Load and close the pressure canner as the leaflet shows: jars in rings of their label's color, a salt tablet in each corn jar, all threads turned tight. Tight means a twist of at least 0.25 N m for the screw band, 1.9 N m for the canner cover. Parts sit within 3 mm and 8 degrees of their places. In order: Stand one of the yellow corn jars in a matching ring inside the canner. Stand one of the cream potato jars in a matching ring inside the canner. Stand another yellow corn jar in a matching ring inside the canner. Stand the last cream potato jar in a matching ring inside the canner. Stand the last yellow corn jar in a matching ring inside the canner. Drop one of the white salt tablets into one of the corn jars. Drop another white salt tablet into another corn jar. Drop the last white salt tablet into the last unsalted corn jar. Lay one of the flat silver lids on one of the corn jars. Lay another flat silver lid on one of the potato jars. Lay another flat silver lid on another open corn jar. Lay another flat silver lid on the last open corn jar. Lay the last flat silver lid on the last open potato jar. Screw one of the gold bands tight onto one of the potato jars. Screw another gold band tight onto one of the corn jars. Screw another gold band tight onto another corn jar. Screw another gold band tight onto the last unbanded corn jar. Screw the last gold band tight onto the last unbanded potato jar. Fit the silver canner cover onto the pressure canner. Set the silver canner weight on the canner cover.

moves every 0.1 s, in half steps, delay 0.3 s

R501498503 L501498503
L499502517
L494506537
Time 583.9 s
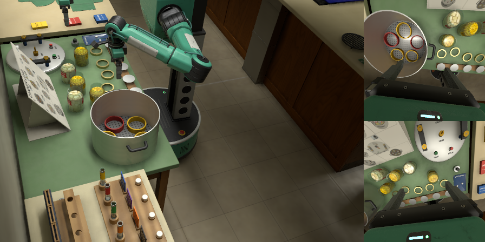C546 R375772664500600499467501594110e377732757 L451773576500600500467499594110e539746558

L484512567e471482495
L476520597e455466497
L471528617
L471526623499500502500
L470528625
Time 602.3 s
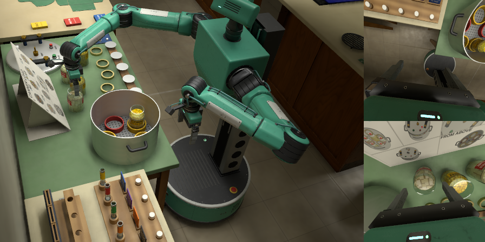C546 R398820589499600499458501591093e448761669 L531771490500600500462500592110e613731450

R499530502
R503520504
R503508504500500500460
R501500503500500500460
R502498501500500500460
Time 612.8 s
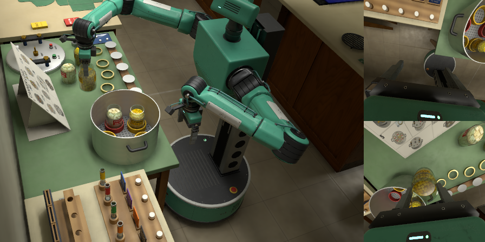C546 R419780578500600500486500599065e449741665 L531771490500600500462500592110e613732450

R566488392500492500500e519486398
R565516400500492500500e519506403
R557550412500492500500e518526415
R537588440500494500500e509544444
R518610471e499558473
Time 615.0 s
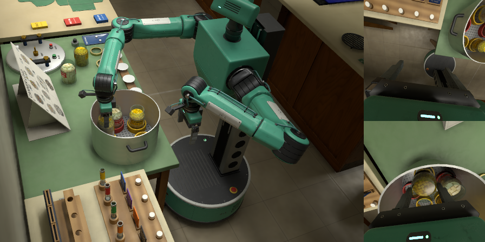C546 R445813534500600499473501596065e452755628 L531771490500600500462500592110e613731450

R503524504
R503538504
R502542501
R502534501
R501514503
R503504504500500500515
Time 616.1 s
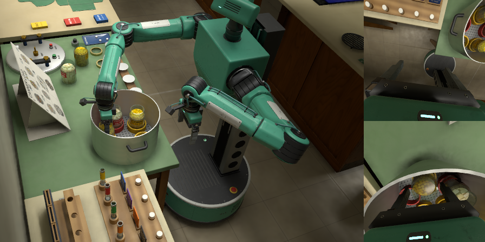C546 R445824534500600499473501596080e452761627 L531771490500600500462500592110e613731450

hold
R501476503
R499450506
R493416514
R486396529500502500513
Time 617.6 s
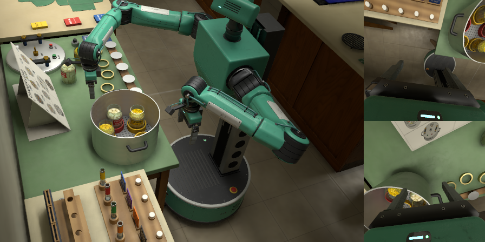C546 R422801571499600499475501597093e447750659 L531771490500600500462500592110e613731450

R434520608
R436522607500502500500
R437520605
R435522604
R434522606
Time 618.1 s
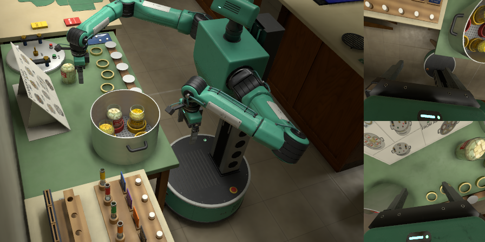C546 R404806599500600499476501597093e449752679 L531771490500600500462500592110e613732450

R437522605502502501500
R437526605e509506524
R441532596500502500500
R458534571
R476534542
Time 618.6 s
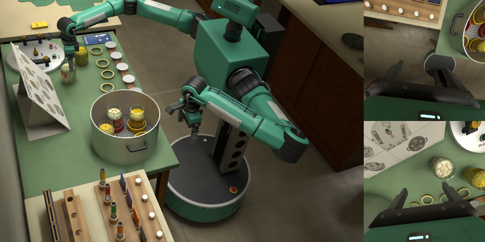C546 R386813627500600500478500597093e453756692 L531771490500600500462500592110e613732450

R490518517
R500504504
hold
hold
hold
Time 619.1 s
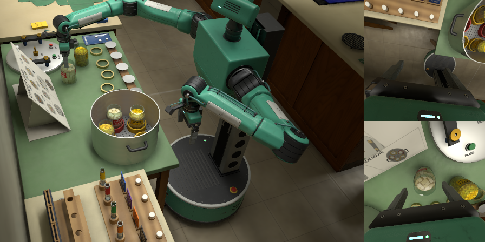C546 R377820641500600499478501598093e454759695 L531771490500600500462500592110e613731450

hold
R501498498
R502498496
hold
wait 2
R504512502
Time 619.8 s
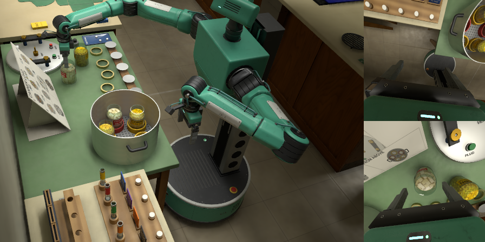C546 R378820640500600500478500598093e453759695 L531771490500600500462500592110e613731450

R503526504
R501534503
R502532501
R502520501
R502506501499500502460
R502500501499500502460
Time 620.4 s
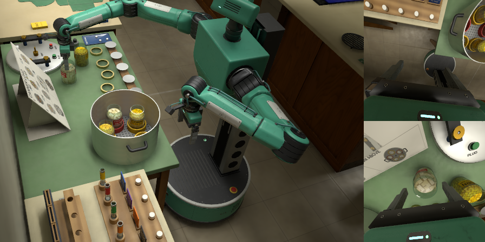C546 R378825641500600500478500598093e453761695 L531771490500600500462500592110e613731450

R502500501500502500460
R502498501500500500490
R503496499500502500490
R506478496500508500490
R513456486500518500500
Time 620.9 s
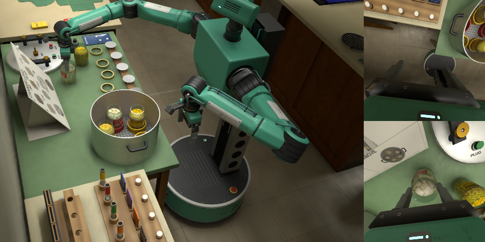C546 R378828641499600499479500598066e453762695 L531771490500600500462500592110e613731450

R528426464500526500500
R548406441500530500500
R560408424499530502500
R563420417499528502500
R565428414500528500500
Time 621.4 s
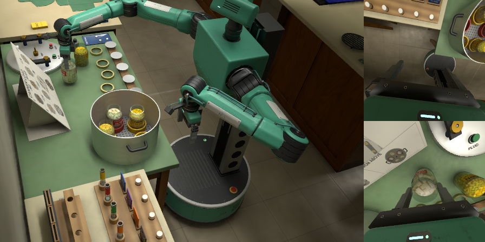C546 R380821637500600500491500600066e454759695 L530771490500600500462500592110e613731450

R568430413500530500500e491468467
R570432413500532500500e491466463
R568430413500532500500e489466453
R567432414498530499500e489470448
R568430413497530501500e491466445
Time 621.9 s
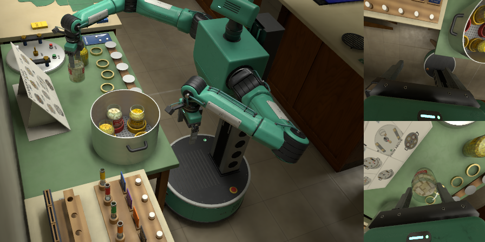C546 R397801616499600500518500598066e452751691 L531771490500600500462500592110e613731450

R567432414499532502500e491468438
R568436413500532500500e493466430
R571444410500532500500e496464425
R572452408500532500500e499466422
R573462406499532502500
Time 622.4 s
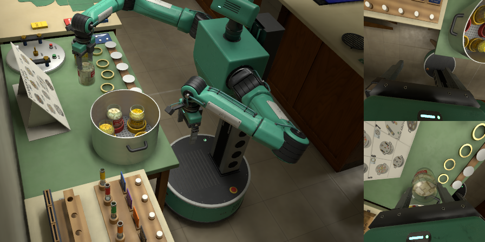C546 R414784592499600500546501589066e450742678 L531771490500600500462500592110e613731450

R574472404499532502500
R577484403500532500500
R577492403498532499500
R577496403497532501500
R575498403499532502500
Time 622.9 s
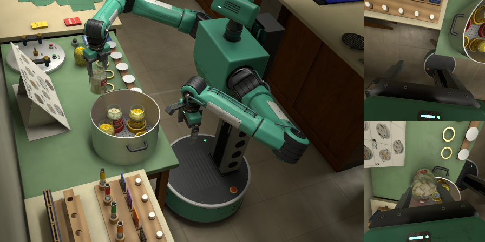C546 R434774566499600500570501571066e450734657 L531771490500600500462500592110e613731450

R574500404500532500500
R575508407500532500500e532492404
R570528413500534500500e532504409
R561552423499532502500e528520416
R543582445497518501500e516540439
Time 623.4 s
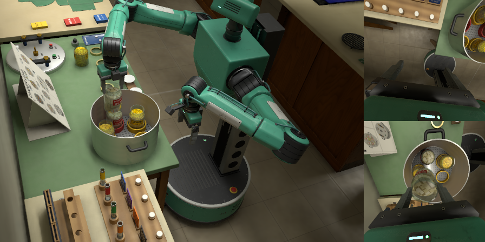C546 R454774539500600500588500547066e455731632 L531771490500600500462500592110e613731450

R529604467498506499500e505556462
R511616490e497564479
R502612501e494564488
R500590504e496548494
R502556505
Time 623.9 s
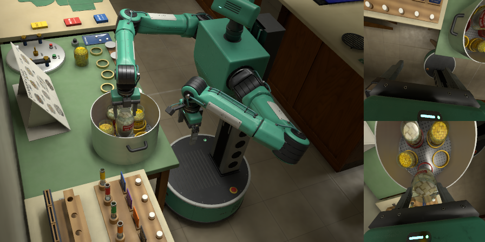C546 R468792520499600499596501527066e460738614 L531771490500600500462500592110e613731450

R502524505
hold
hold
hold
hold
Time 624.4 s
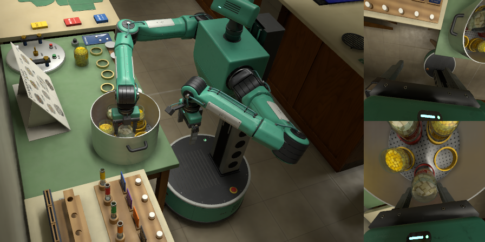C546 R468814520500600499596501528066e459749613 L531771490500600500462500592110e613731450

hold
R500492504
hold
R502494505
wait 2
R501514503
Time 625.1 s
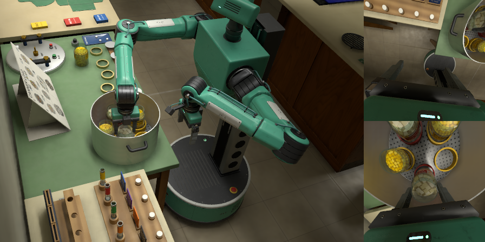C546 R468814520500600499596500528066e459749613 L531771490500600500462500592110e613731450

R501534503
R503544504
R501538503
R503522504
R501508503500500500514
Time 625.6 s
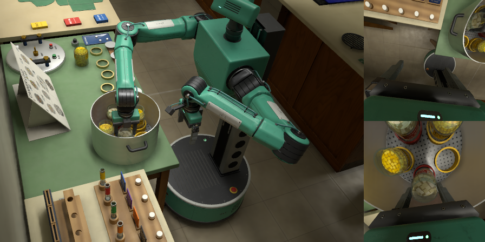C546 R468819520500600499596500528066e459751613 L531771490500600500462500592110e613731450

R501500503
hold
hold
hold
hold
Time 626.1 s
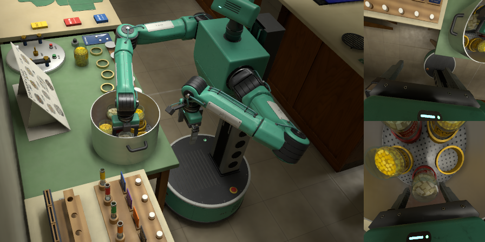C546 R468824520500600499596501528080e459754612 L531771490500600500462500592110e613731450

hold
R499474506500494500500
R495450515500488500500
R483426541500480500500
R469418570500474500514
R456428594500474500500
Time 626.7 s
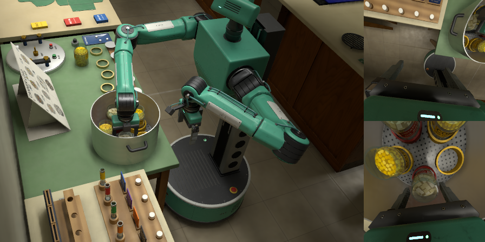C546 R468823521500600500596500529080e459754613 L531771490500600500462500592110e613731450

R449450609500476500500
R444466615500478500500
R443476617500480500500
R445482618501478498500
R444486619501476498500
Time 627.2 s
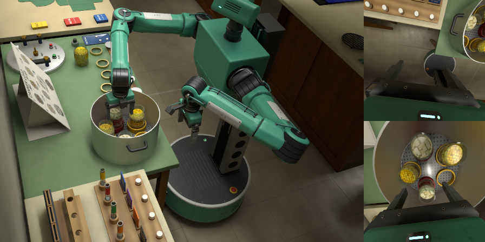C546 R459805539499600499587501549094e452744633 L531771490500600500462500592110e613731450

R442492619502474501500e500498608
R442498619502472501500e506500605
R445504618501474498500
R445508618500476500500
R443512617500478500500
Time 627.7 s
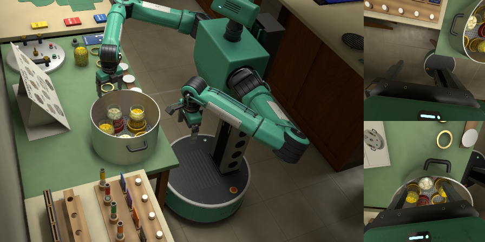C546 R443801570499600499575501567094e448743664 L531771490500600500462500592110e613731450

R445514616502480501500
R443514617502478501500e529510584
R443514617500478500500
R444512615500478500500
R445516618502476501500
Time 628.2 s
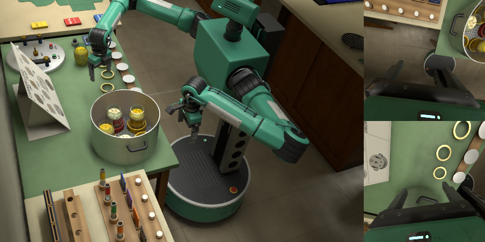C546 R427804601499600499558501581094e453747692 L531771490500600500462500592110e613731450

R444514615502476501500
R444514615500476500500e530506549
R444516615500476500500
R444516615500478500500
R444516613502478501500
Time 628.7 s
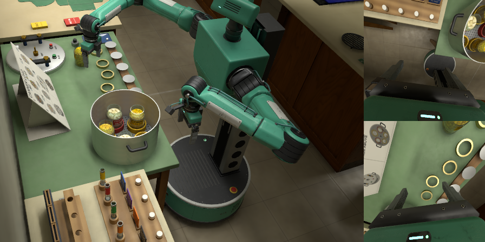C546 R411808633499600499539501592094e462751712 L531771490500600500462500592110e613732450

R444514615502478501500
R444518613499480502500
R448526606499480502500
R462532580502480501500e502506501
R478530547502480501500
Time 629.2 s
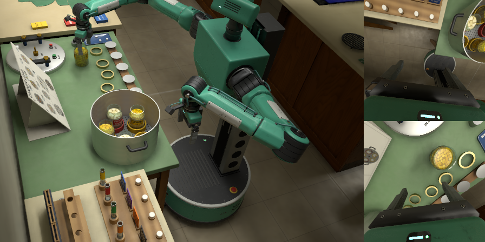C546 R396813664500600500519500598094e469754722 L531771490500600500462500592110e613731450

R491518518
R500506504
hold
hold
hold
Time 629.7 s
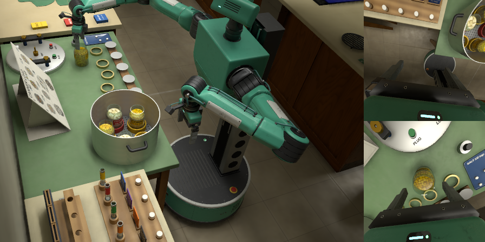C546 R387820682500600499503501600094e470756723 L531771490500600500462500592110e613731450

hold
R502496496
R503496495
hold
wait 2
R502512501
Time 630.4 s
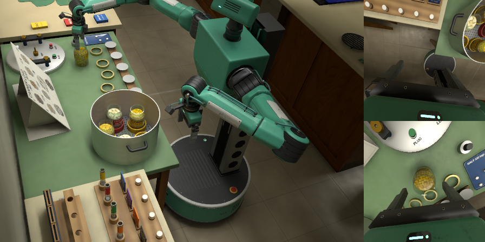C546 R387820681499600500503500600094e470756723 L531771490500600500462500592110e613731450

R502526501
R502534501
R502530501
R502520501
R502508501500498500460
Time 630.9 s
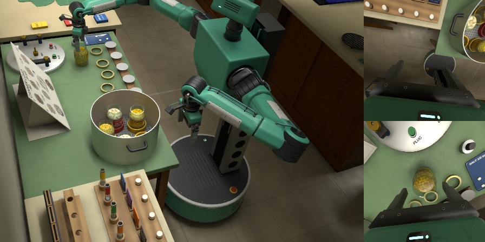C546 R387824681499600500503500600094e470757723 L531771490500600500462500592110e613731450

R503500499500498500460
R503498499500500500460
R503498499500500500460
R503494499500500500490
R507476494500500500490
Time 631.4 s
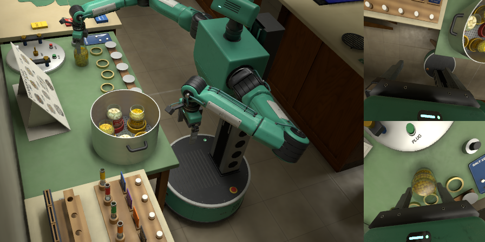C546 R387828681499600500502500600066e469759723 L531771490500600500462500592110e613731450

R515452483500500500490
R532428455
R552416427
R564422411e499474497
R570432403e496476494
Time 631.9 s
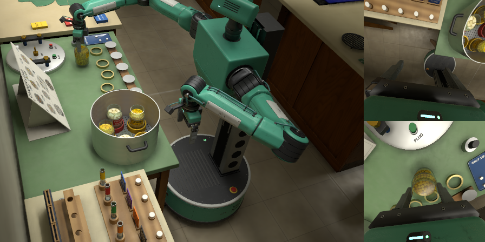C546 R388823679500600500503500600066e470757723 L530771490500600500462500592110e613731450

R572440399e491478487
R574442400500502500500
R574442400
R572444399
R572444399
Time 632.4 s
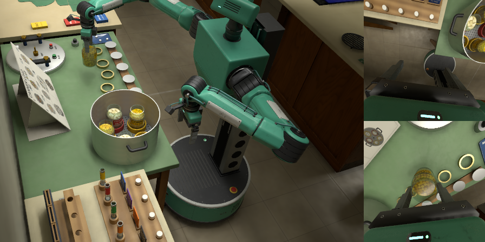C546 R406806654500600500503500600066e470752723 L531771490500600500462500592110e613731450

R572444399e468472450
R573444402e468468445
R574442400e467468438
R571444401e468466432
R571444401e470462424
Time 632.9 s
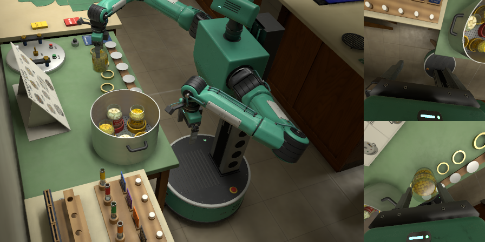C546 R424792628500600500504500600066e464746714 L531771490500600500462500592110e613731450

R571444401e472460418
R573446402e476458411
R574458400499502502500e478462406
R574472400e481470400
R575482398e484476393
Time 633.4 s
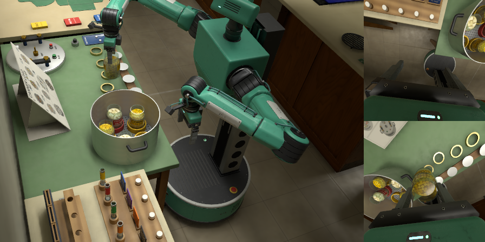C546 R443779601500600500503500600066e456737696 L531771490500600500462500592110e613731450

R574490395e490478389
R576496394e496480386
R575496396e502484384
R575494396e509484383
R575500398e516488382
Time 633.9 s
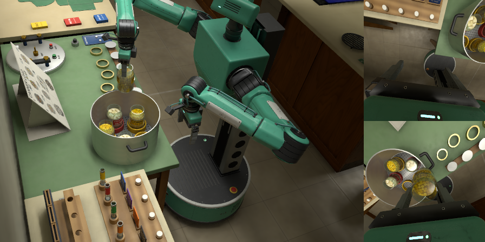C546 R463774573500600500504500600066e452728669 L531771490500600500462500592110e613731450

R572520404e520500388
R565544414e520516397
R545578437e511538421
R527606462e501554447
R511620485e493564468
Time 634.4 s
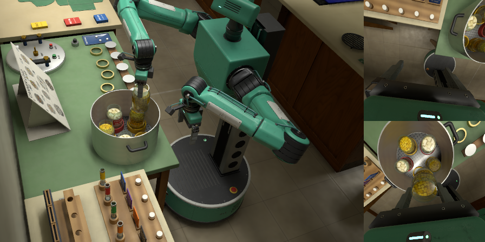C546 R483778546500600500504500600066e455725637 L531771490500600500462500592110e613731450

R503618499e491564482
R500594504e493550492
R500562504
R500528504
hold
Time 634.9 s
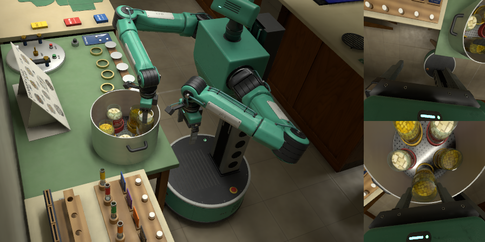C546 R489807538500600499504501600066e455738624 L531771490500600500462500592110e613731450

hold
hold
hold
hold
R502494505
hold
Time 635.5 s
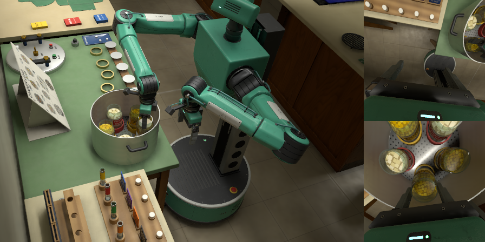C546 R488814538500600500504501600066e455743624 L531771490500600500462500592110e613731450

R500494504
hold
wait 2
R503514504
R504534502
R504544502
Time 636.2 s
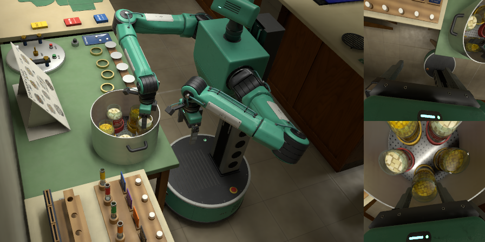C546 R488814538500600500504501600066e455743624 L531771490500600500462500592110e613731450

R501540503
R501524503
R501510503500502500515
hold
R500498504500500500500
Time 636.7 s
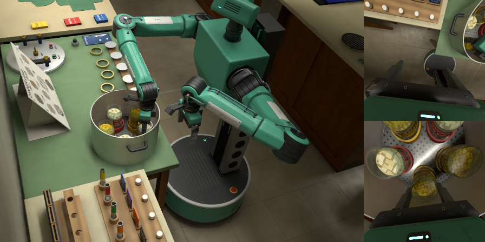C546 R489824538500600499504501600066e455748623 L531771490500600500462500592110e613731450

hold
R501500503
hold
hold
R501498503
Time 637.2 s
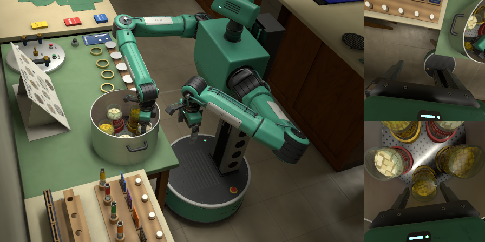C546 R488824538500600499505501600081e454749623 L531771490500600500462500592110e613731450

hold
R501494503
R501474503
R501448503
R501414503
R501390503
R501402503
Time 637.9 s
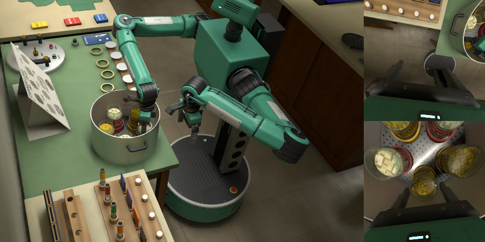C546 R488823538500600500505500600081e454748623 L531771490500600500462500592110e613731450

R501432503e506460505
R501466503e504480500
Re501496498
hold
hold
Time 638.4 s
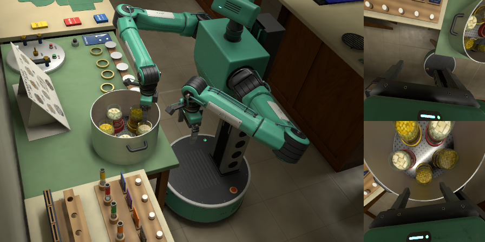C546 R489800538500600499505501600081e456736625 L531771490500600500462500592110e613731450

hold
hold
B500500495
B499500481
R501498503 B498500463
B497500452
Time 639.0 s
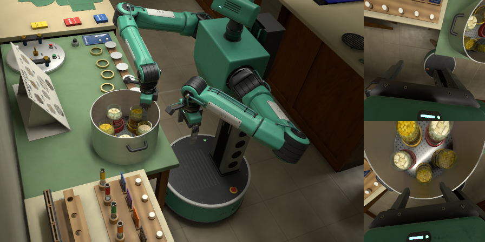C546 R488799538500600499505501600081e456735625 L531771490500600500462500592110e613731450

B497499451
B497499460
B499500479
hold
hold
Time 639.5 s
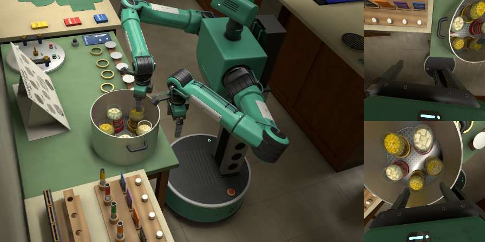C546 R481799553500600500518501598081e460735643 L516771499500600500474500597110e593731448

hold
hold
R496482518500506500500 L500480500
R488468534500512500460 L496466485
R473476571500516500460 L487468452
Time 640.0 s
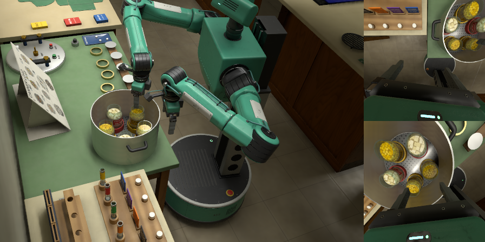C546 R480799556500600500521500598081e462735647 L513771501500600501478499597110e587731448

R461494606500516500460 L480478420
R454512622500516500468 L475498404
R454522622500516500500e503514621 L473516408e512520494
R453526619500516500500e510516620 L481528432
R453526619500516500500e518516617 L493528463
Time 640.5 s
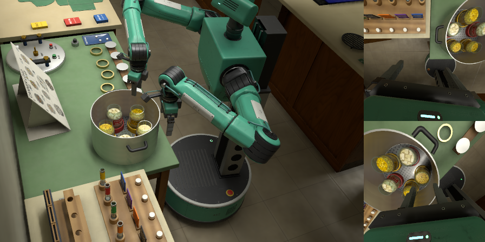C546 R474795570499600500532501595040e460733663 L510765491500600501478499597110e589733448

R454528620500516500500 L499518488
R454528620502516501500
R454530620502516501500
R455532618500516500500
R453532617500516500500e547524593
